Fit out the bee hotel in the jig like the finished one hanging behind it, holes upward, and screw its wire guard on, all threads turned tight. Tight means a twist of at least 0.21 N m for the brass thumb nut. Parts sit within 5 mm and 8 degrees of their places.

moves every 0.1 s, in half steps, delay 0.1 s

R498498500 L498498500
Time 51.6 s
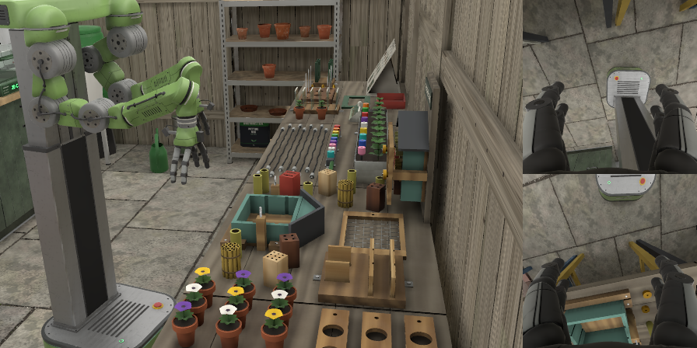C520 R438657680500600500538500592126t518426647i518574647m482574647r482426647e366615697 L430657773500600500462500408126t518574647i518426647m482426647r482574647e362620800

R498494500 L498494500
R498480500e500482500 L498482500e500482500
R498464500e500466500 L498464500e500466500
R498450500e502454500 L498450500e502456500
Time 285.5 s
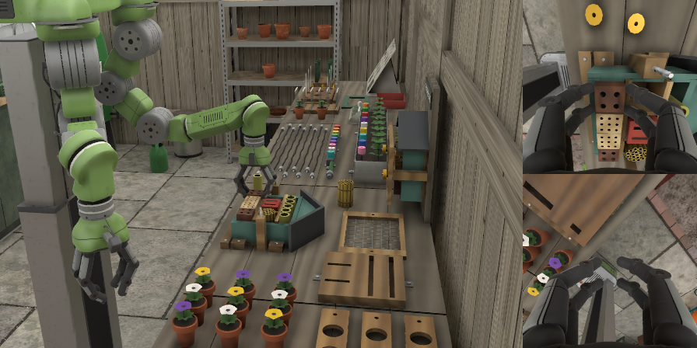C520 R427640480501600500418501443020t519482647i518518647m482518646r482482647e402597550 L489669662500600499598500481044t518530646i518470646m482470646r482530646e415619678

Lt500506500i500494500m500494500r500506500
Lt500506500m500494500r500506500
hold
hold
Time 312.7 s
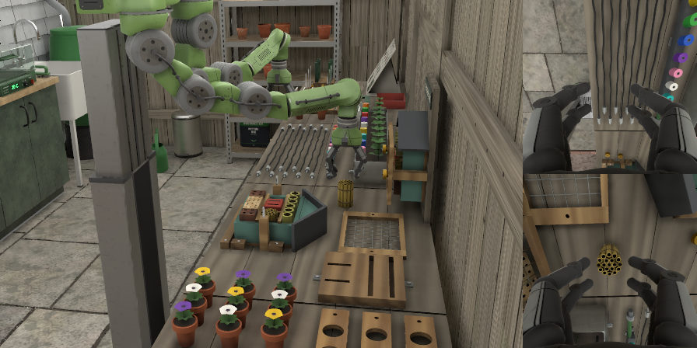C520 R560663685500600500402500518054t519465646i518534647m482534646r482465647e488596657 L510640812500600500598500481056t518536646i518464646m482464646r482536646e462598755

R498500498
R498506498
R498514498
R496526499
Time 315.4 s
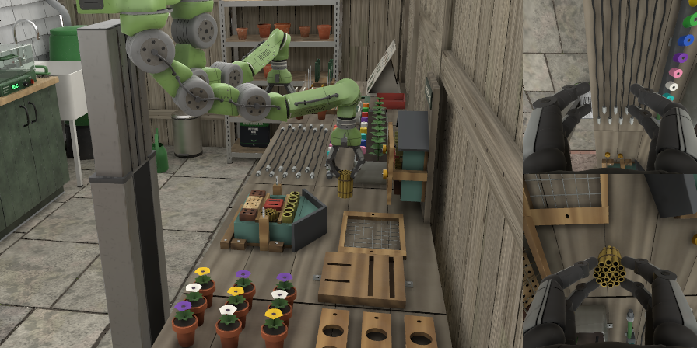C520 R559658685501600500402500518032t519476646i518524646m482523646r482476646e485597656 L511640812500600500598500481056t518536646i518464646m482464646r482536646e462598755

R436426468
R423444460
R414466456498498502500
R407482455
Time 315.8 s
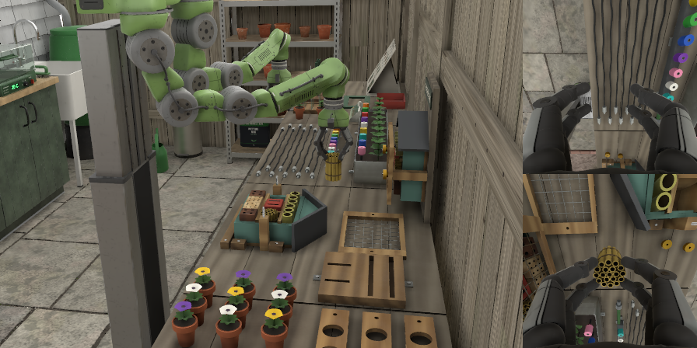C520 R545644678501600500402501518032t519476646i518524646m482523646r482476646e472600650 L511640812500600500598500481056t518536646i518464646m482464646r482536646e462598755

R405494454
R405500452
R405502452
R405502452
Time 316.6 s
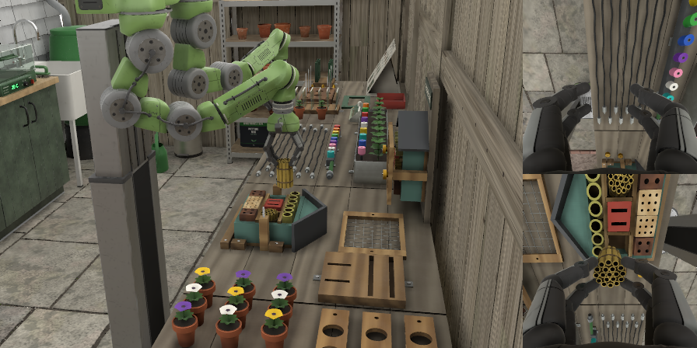C520 R507644659501600500401501517032t519476646i518524646m482523646r482476646e437607637 L510640812500600500598500481056t518536646i518464646m482464646r482536646e463598755

R484510491
hold
hold
R498500498
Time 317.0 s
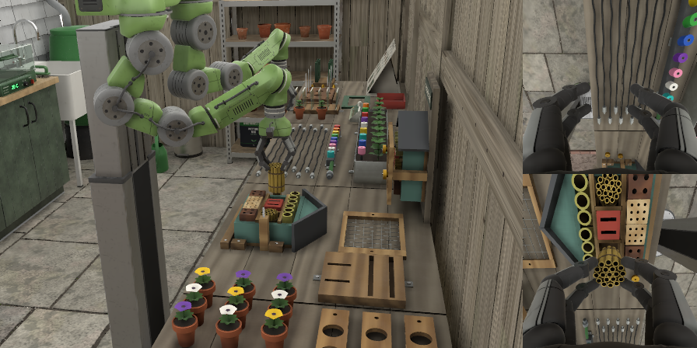C520 R505646658500600500401500517032t519476646i518524646m482523646r482476646e436608636 L511640812500600500598500481056t518536646i518464646m482464646r482536646e463598755

hold
R497502496502500500500
R497506495
R497510495502500500500
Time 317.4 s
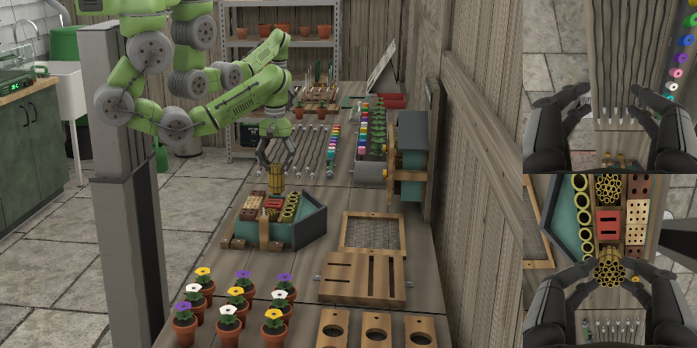C520 R505647658500600500401500517032t519476646i518524646m482523646r482476646e435609636 L511640812500600500598500481056t518536646i518464646m482464646r482536646e463598755

R498516498
R498520498
R498522498
R496526499e491508498
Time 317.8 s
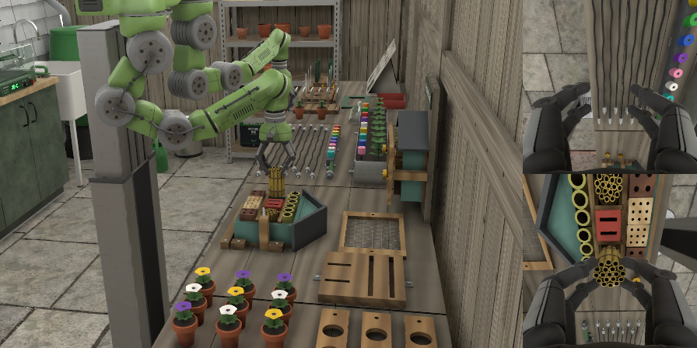C520 R505650658500600501401500517032t519476646i518524646m482523646r482476646e435612636 L511640812500600500598500481056t518536646i518464646m482464646r482536646e463598755

R498530498
R498536498
R497542496
R497540496502500498500
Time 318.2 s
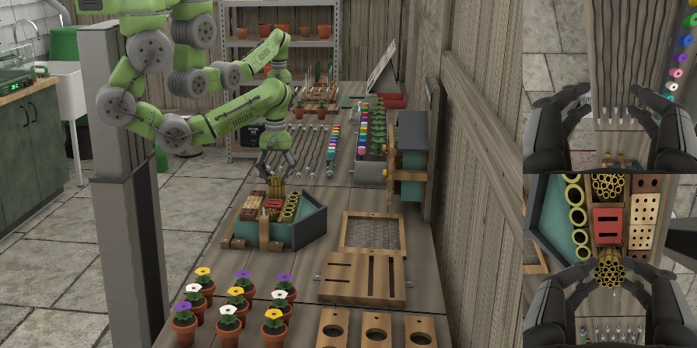C520 R505658658500600501401500517032t519476646i518524646m482523646r482476646e434615636 L511640812500600500598500481056t518536646i518464646m482464646r482536646e463598755

R498536498
R498530498t499508498i501486496m501487496r501516495
R498526498
R498518498
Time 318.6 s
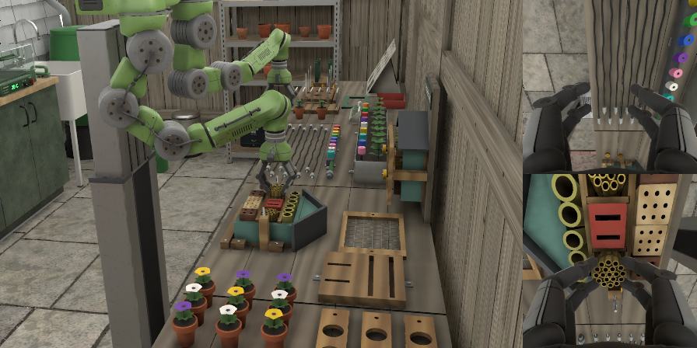C520 R505665658500600501401500517032t519476646i518524646m482523646r482476646e432619635 L511640812500600500598500481056t518536646i518464646m482464646r482536646e462598755

R498510498
hold
hold
hold
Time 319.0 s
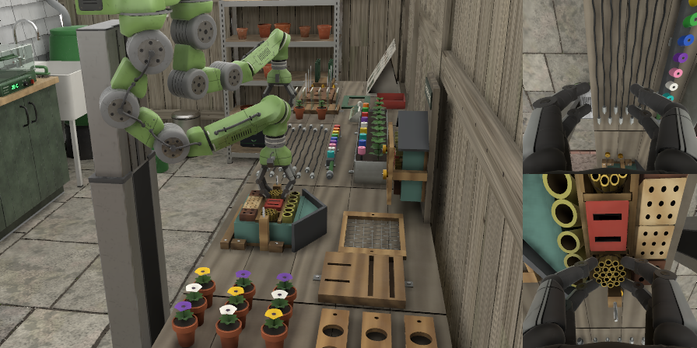C520 R505667658501600501401500517032t519476646i518524646m482523646r482476646e432620635 L511640812500600500598500481056t518536646i518464646m482464646r482536646e462598755

Rt500504499i500493498m500493498r500508498
Rt501500500i500499500m500499500r500501500
Rt500499500i500501500m500501500r500499500
Rt500498500i500501500m500502500r500499500
Rt499498500i500502500m500502500r500498500
hold
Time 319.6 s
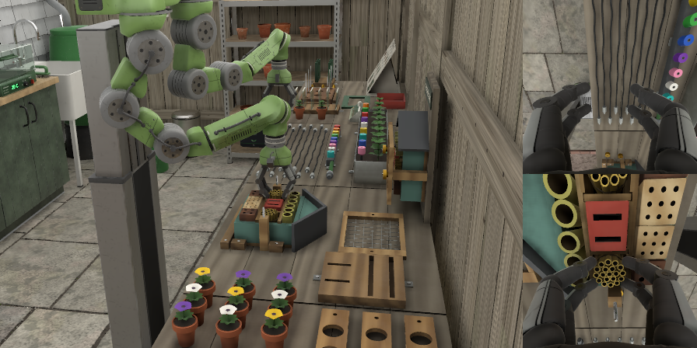C520 R505667658501600501401500517037t519473646i518526646m482526646r482473647e432620635 L511640812500600500598500481056t518536646i518464646m482464646r482536646e462598755

Rm500501500
Ri500502500m500502500r500499500
Rt500499500
Rm500502500r500499500
Ri500501500
Rt500499500
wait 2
R498484498 L503498485500498500500t500495500i500505500m500505500r500495500
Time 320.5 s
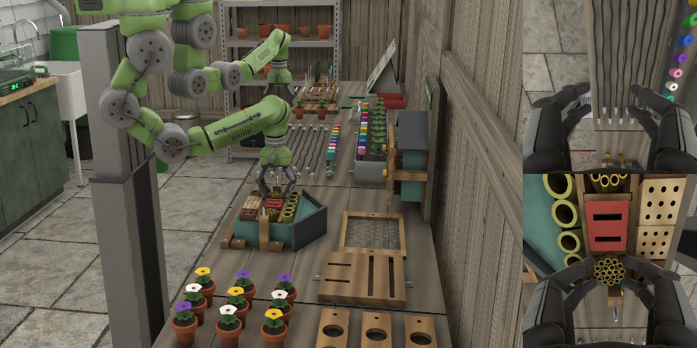C520 R505667658501600501401500517042t518471646i518529646m482529646r482471647e432620635 L511640812500600500598500481056t518536646i518464646m482464646r482536646e462598755

R497464496 L508498468500496500500
R498436492 L517498444500492500500m500505500e497520474
R498414482e506474501 L527498419500488500500t500499500i500501500m500501500r500499500e497526466
R505408462 L532498406500484500500t500496499i500505499m500506499r500494499
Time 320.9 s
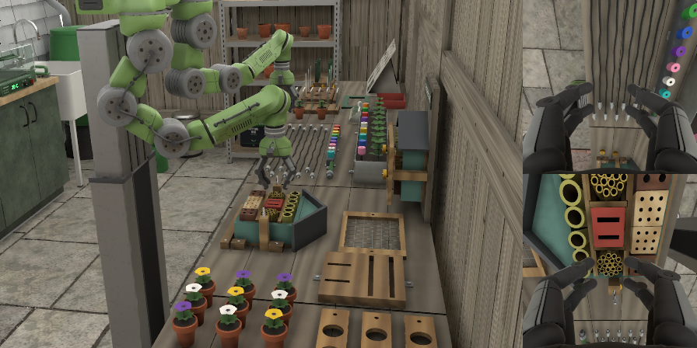C520 R505655656501600501401501517042t518471646i518529646m482529646r482471647e433615635 L515640801500600500599500487048t518532646i518468646m482468646r482532646e462601750

R509414441 L533498400500480500500t500498500i500502500m500502500r500498500
R512434416498500502500 L535498397500478500500t500498500i500503500m500503500r500497500
R515458401e514464489 L535498397498478500500t500494500i500509499m500509499r500491499
R517478393e518484486 L535498397498476498500t500499500i500502500m500502500r500498500
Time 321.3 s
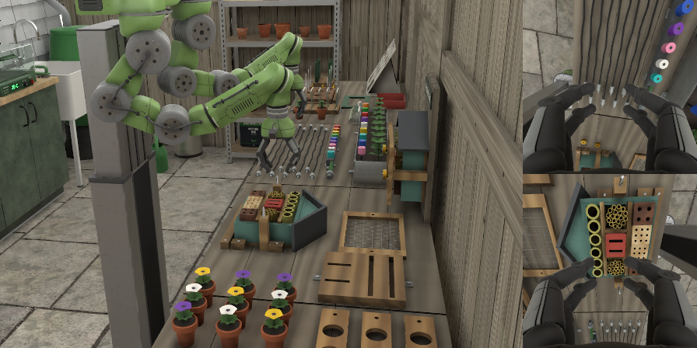C520 R508641640500600501401500517042t518471646i518529646m482529646r482471647e436605634 L523640779500600500600500502039t518528646i518473646m482473646r482527646e461604742

R519490390e521492484 L537498399498474498500t500501501i500498501m500498501r500502501e499506486
R515498389 L535500399498472500500
R512498387 L535498399498472500500
R504500389 L535498399498470498500
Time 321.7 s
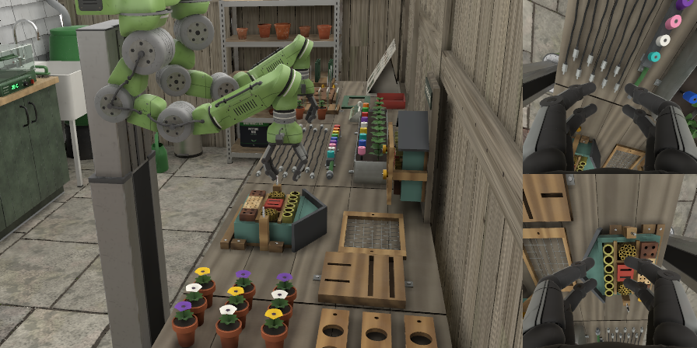C520 R512639616500600502401500517042t518471646i518529646m482529646r482471647e441603629 L531640757500600500597500523041t518529647i518472647m482472647r482529647e462605736

R494500389e519504474 L535498399500470498500e510500490
R480500390 L533498398500470500500
R468500392 L535498399498468500500
R455498399 L535498399498468498500
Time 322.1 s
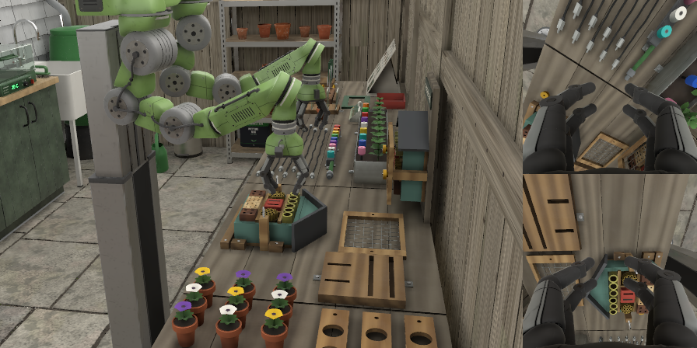C520 R507639589500600502401500517042t518471646i518529646m482529646r482471647e443602623 L540640732500600500588500547041t518529647i518471647m482472647r482529647e467605731

R444498405 L535500399498468498500
R435500411e484504483 L535498401498468498500e535488471
R428500414496500501500 L533496402500468498500e538482466
R426500415 L533496402500468498500e542484463
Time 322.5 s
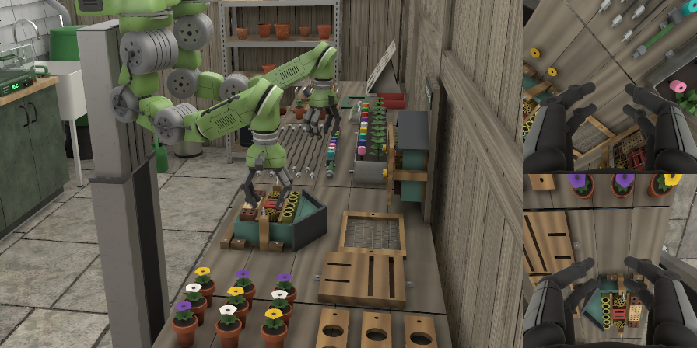C520 R494640570501600501401500517042t518471646i518529646m482529646r482471647e440602619 L547640711500600501575499566041t518529647i518471647m482472647r482529647e475603725

R424500415e489504476 L535498401498468498500e543480461
R426498417e492502471 L537498401498468498500e545478458
R426498417e494498469 L537500401498470498500e526488476
R426498417 L538500403498470498500
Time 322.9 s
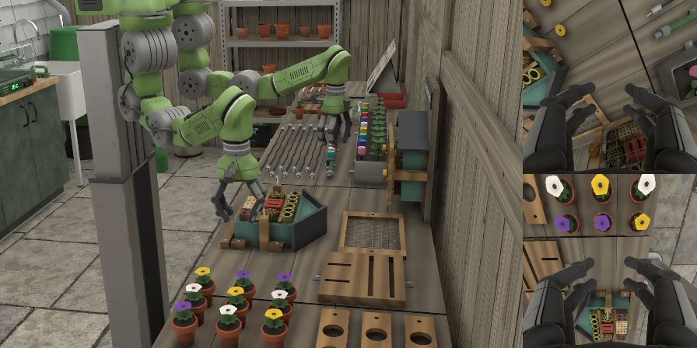C520 R480640554501600501401500517042t518471646i518529646m482529646r482471647e438602613 L555640691500600500560500580041t518529647i518471647m482472647r482529647e484598715

R425500419 L538504403500470500500
R429498422 L536516407500472498500
R434498427 L533536412498474498500
R451498447 L530558427498474498500
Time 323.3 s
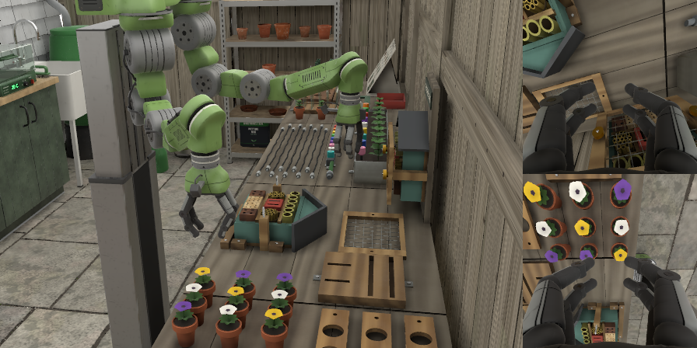C520 R465640536500600501401500517042t518471646i518529646m482529646r482471647e436600604 L562644670499600501542499591041t518529647i518471647m482472647r482529647e495597703

R467498468 L528576445497476496500
R484496489 L522592469497478496500
L516602487497480496500
L510600498497482496500
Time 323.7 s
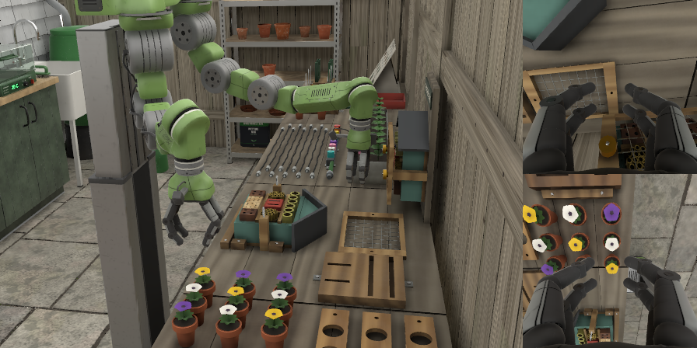C520 R460640531500600500401500517042t518471646i518529646m482529646r482471647e435599601 L567663661500600501526499597041t518529647i518471647m482472647r482529647e500601698

L507592503498484498500
L505570505498490498500
L503544505498494498500
L501520506
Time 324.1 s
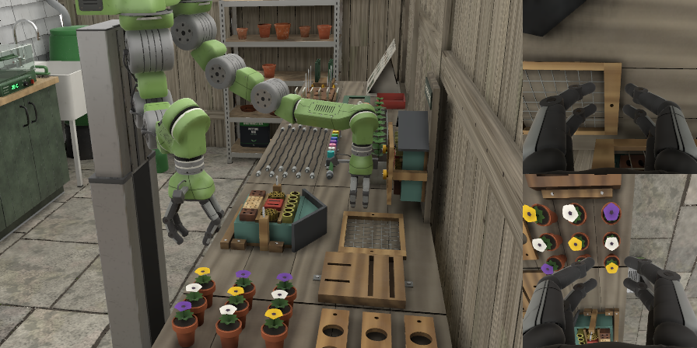C520 R461640532500600500401500517042t518471646i518529646m482529646r482471647e435599601 L568678661500600500518500598041t518529647i518471647m482472647r482529647e502602697

hold
L499500506500500498500
hold
hold
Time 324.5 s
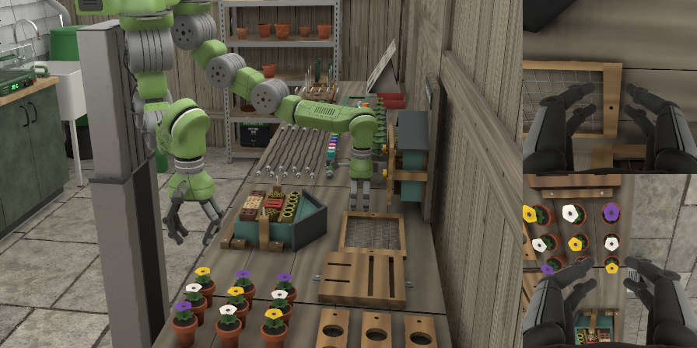C520 R460640532500600500401500517042t518471646i518529646m482529646r482471647e435599601 L569679661500600500517500598041t518529647i518471647m482472647r482529647e501603697

hold
hold
R499498504 L499496504
R499498506
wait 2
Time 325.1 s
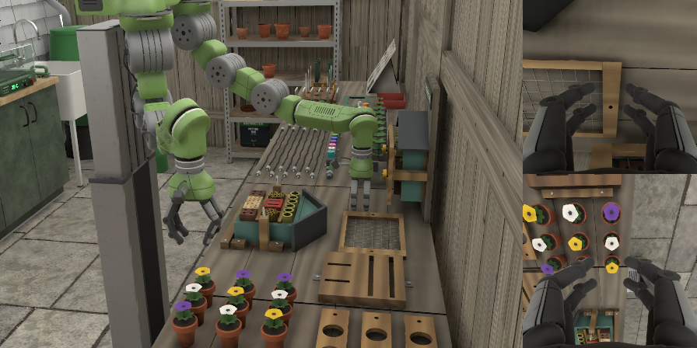C520 R461640532500600500401500517042t518471646i518529646m482529646r482471647e435600602 L569679661500600500517500598041t518529647i518471647m482472647r482529647e501603697

hold
L497506505
L497516505
L497528505
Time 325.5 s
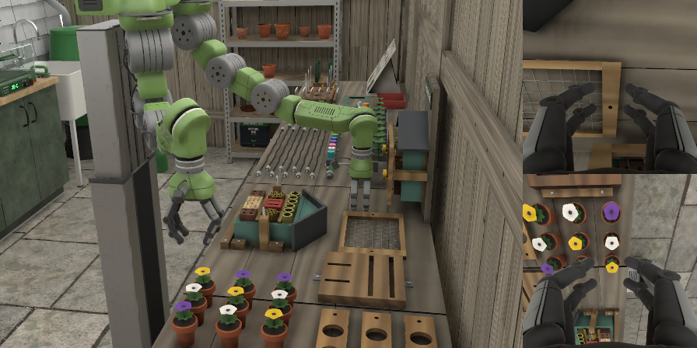C520 R461640532500600500401500517042t518471646i518529646m482529646r482471647e435599602 L569680661500600500517500598041t518529647i518471647m482472647r482529647e502603697

L497536505
L497532505
L499522504
L498510502
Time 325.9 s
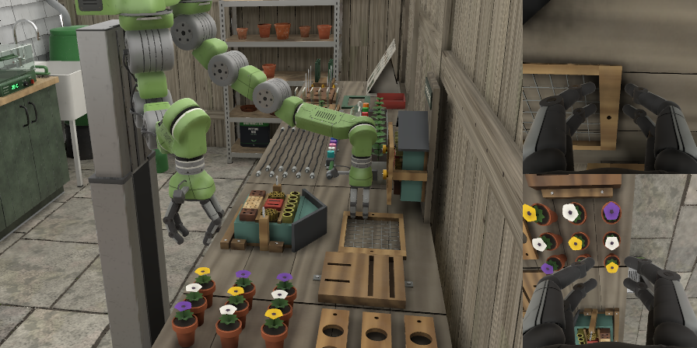C520 R461640532500600500401500517042t518471646i518529646m482529646r482471647e435599602 L569688662500600500517500598041t518529647i518471647m482472647r482529647e504601697

hold
Lm500499500
hold
Lt500496500i500503500m500502500r500497500
Lt500491500i500509500m500508501r500491500
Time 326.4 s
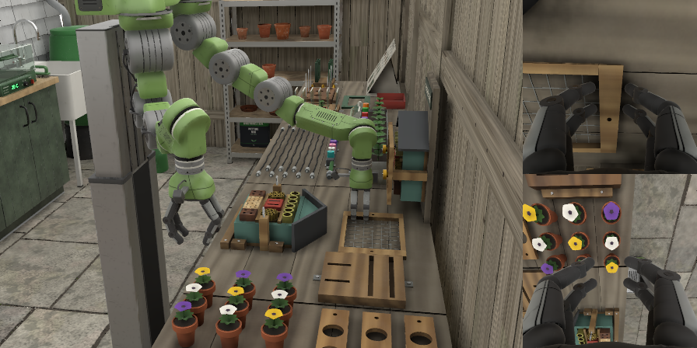C520 R461640532500600500401500517042t518471646i518529646m482529646r482471647e435599602 L569688662501600500517500598041t518528647i518471647m482472646r482529647e504601697

Lt500487500i500512500m500511501r500488500
Lt500494500i500512500m500512500r500488500
Lt500495497i500507497m500506497r500494497
Lt500486493i500521491m500520491r500481491
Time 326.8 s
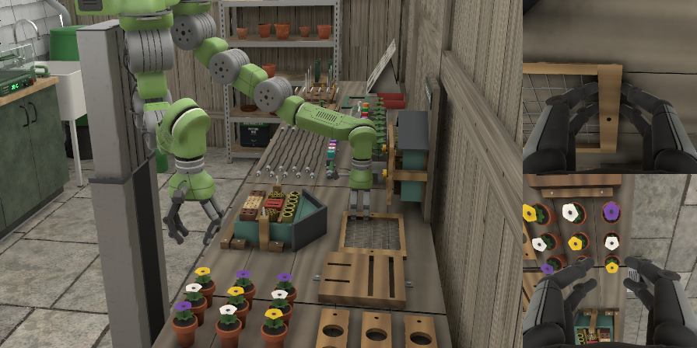C520 R461640532500600500401500517042t518471646i518529646m482529646r482471647e435599602 L569688661500600500517500598028t518522648i518477648m482477648r482522648e504601696

Lt500476489i500533483m500531484r500468483
Lt500475488i500534482m500533483r500467483
L497496505t500476489i500534483
L497486505494500501500m500532484
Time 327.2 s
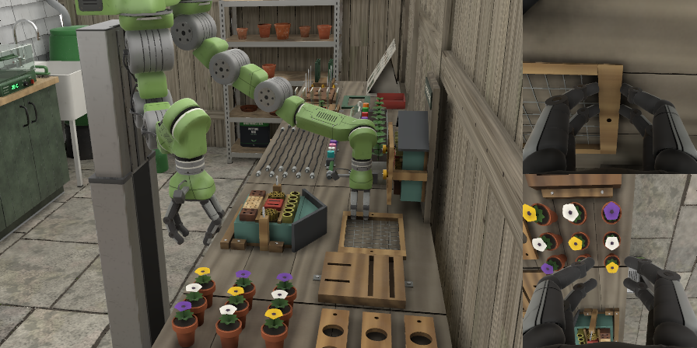C520 R461640532500600500401500517042t518471646i518529646m482529646r482471647e435599602 L569688662500600500517500598025t518520646i518479646m482479646r482520646e504601697

L496474503488498500500r500468484
L495466497484498501500
L492464489484500501500
L490472480488500502500
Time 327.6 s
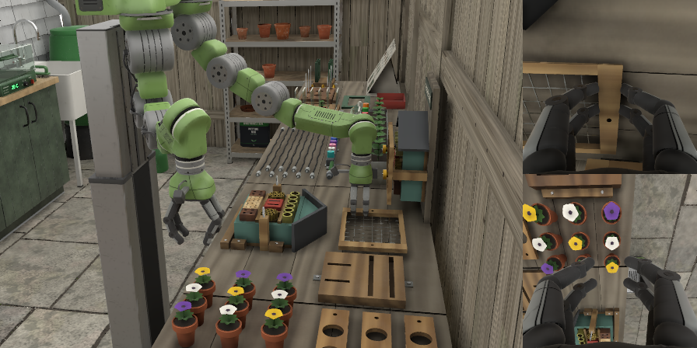C520 R461640532500600500401500517042t518471646i518529646m482529646r482471647e435599602 L568683661499600492517508598025t518520646i518479646m482479646r482520646e500606700

L488482470
L487490466
L485494464
L485494466
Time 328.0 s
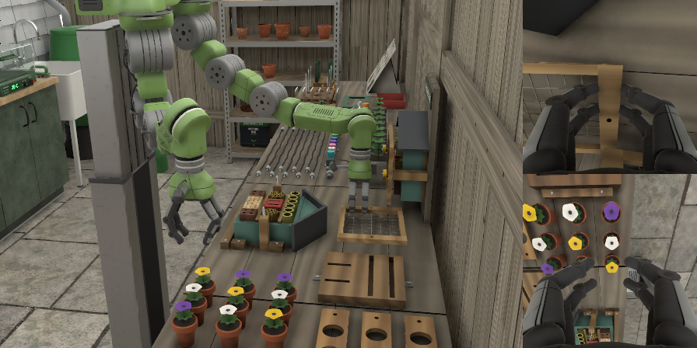C520 R461640532500600500401500517042t518471646i518529646m482529646r482471647e435599601 L566680653498599489516511598025t518520646i518479646m482479646r482520646e500605697

L485490468498500498500
L486486470
L487476474
L490464480
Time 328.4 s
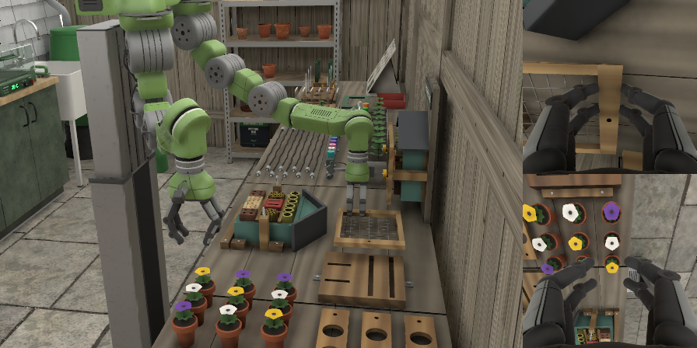C520 R461640532500600500401500517042t518471646i518529646m482529646r482471647e435599602 L563677646499599488516512598025t518520646i518479646m482479646r482520646e499604694

L494454489500500500500
L495436495502500500500
L496418499504500499500
L491408504506500499500
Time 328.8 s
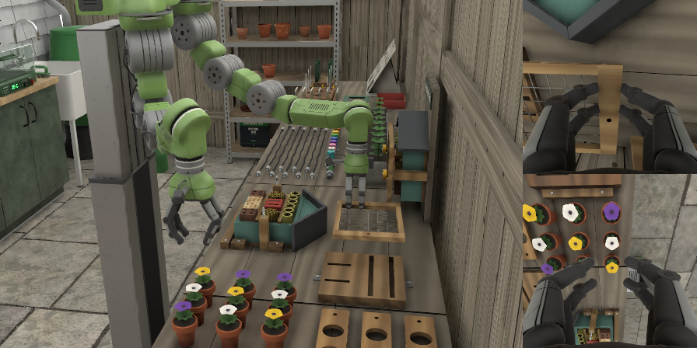C520 R461640532500600500401500517042t518471646i518529646m482529646r482471647e435599602 L562667644499599490516510598025t518520646i518479646m482479646r482520646e498601692

L482412510506500499500
L457436521504500499500
L433460532
L418484539502500502500
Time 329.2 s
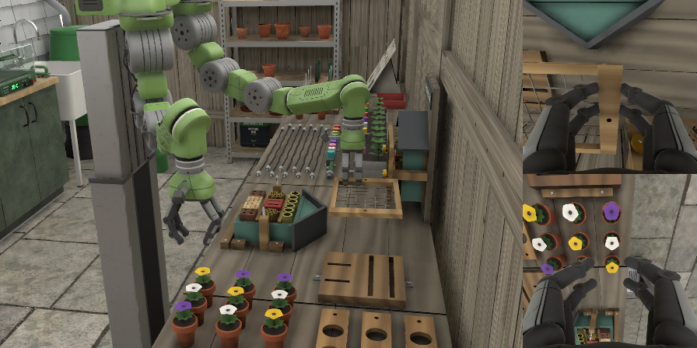C520 R461640532500600500401500517042t518471646i518529646m482529646r482471647e435599602 L554651647500600494516506598025t518520646i518479646m482479646r482520646e492604695

L414494540
L412500540
L414500540
L414500540
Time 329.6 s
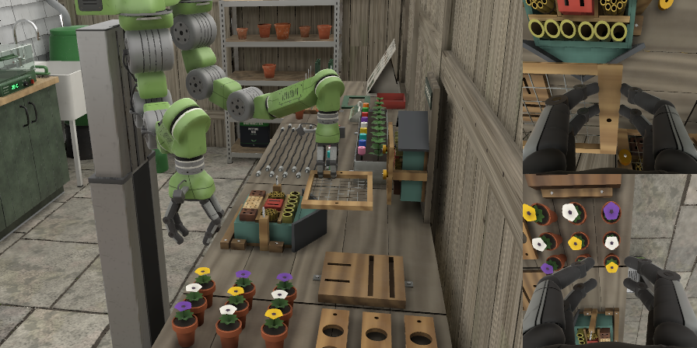C520 R461640532500600500401500517042t518471646i518529646m482529646r482471647e435599602 L538650654501600494516505599025t518520646i518479646m482479646r482520646e477612703

L414502540
L412502540
L412500540
L413500542
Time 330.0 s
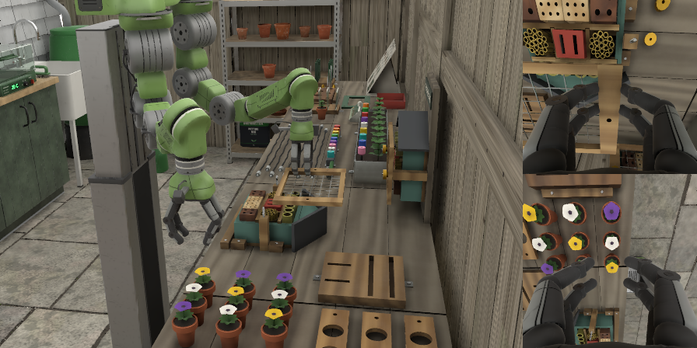C520 R461640532500600500401500517042t518471646i518529646m482529646r482471647e435599601 L520650662501600494516505599025t518520646i518479646m482479646r482520646e462616713

L414502542
L416504539
L422508536
L440516526
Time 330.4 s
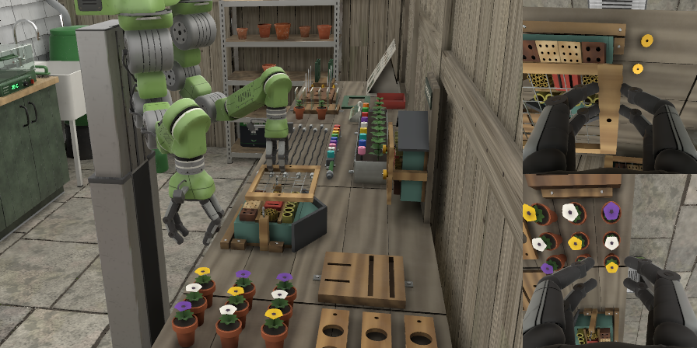C520 R461640532500600500401500517042t518471646i518529646m482529646r482471647e435599601 L500651671501600494516505599025t518520646i518479646m482479646r482520646e448618723

L465522517
L485514509
hold
hold
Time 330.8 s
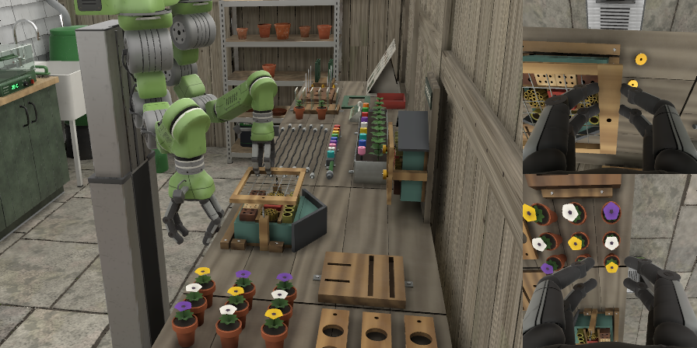C520 R461640532500600500401500517042t518471646i518529646m482529646r482471647e435599601 L496654673500600495516505599025t518520646i518479646m482479646r482520646e445620726

hold
L496502509500500500500
L495502513502500500500
L493502514502500500500
